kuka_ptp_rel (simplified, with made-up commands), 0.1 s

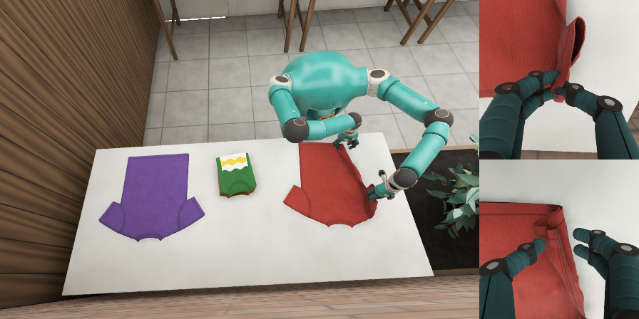R joints 137 33 -89 120 98 -63 26, 317 101 851, 2 19 -98, 1 98 19, 34, tips 0 -25 145, 12 25 146, -12 26 146. L joints 130 56 -93 77 107 -84 -43, 609 150 891, 2 -1 -100, 1 100 -1, 0, tips 0 3 141, 12 -7 144, -12 -7 144. Torso joints 352. Base. Camera 888 -434 1963, -43 -1 -90, 6 100 -4

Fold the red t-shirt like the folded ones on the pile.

R: PTP_REL {A1 0.21, A2 -1.11, A3 -0.20, A4 -1.24, A5 0.82, A6 -1.03, A7 -0.42}
R: GRIP(28.3)
R: SET_thumb({thumb_x 0.0, thumb_y 3.0, thumb_z -1.1})
R: SET_index({index_x 0.0, index_y -2.1, index_z -0.6})
R: SET_middle({middle_x 0.0, middle_y -2.1, middle_z -0.6})
